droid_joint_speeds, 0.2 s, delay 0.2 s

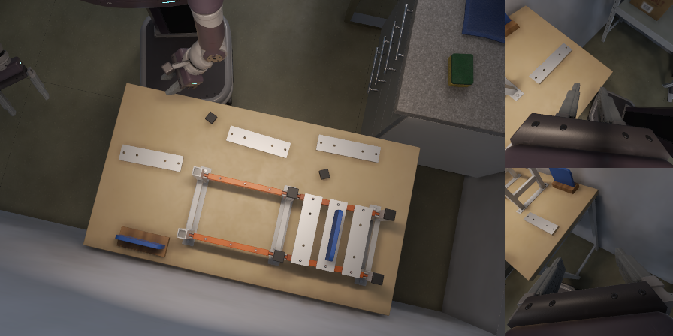R joints 51 29 31 113 98 44 9, 393 -354 167, 64 30 -70, 42 -91 0, 94. L joints 1 14 38 119 94 38 14, 361 53 194, 17 -62 -77, -97 -26 -1, 34. Torso joints 781. Base. Camera 781 271 1522, -13 0 -99, 4 100 0

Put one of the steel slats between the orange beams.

[0.00, 0.00, 0.00, 0.00, 0.01, 0.00, 0.00, 0.00, 0.39, 0.04, 0.10, -0.06, 0.10, 0.04, -0.11, 0.23, 0.000, 0.000, 0.000, 0.00]
